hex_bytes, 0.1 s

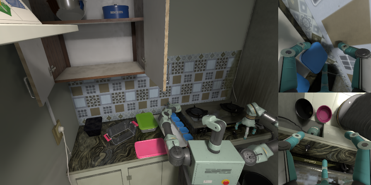R 838 851 927, 0 100 0, -100 0 4, 118, tips 0 -67 147, 58 34 146, -58 34 146. L 310 911 1455, -18 51 84, -15 -86 49, 83, tips 0 49 146, 43 -25 147, -43 -24 146. Base. Camera 1864, -2 43 90, 100 4 0

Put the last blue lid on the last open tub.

8008008008008008002C28008008008008008008008008008007FD80880480981157680081A8008277E58007D97EB800800800800
